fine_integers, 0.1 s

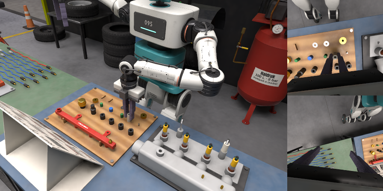R 350 -460 308, 0 0 -100, 26 97 0, 128. L 427 148 33, 0 0 -100, -13 99 0, 19. Base. Camera 897 636 651, -61 -53 -60, -67 74 4
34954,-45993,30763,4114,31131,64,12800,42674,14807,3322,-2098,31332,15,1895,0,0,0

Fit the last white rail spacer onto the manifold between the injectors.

34954,-45993,30765,4113,31131,63,12800,42675,14805,3879,-2099,31321,9,0,-3,1,0
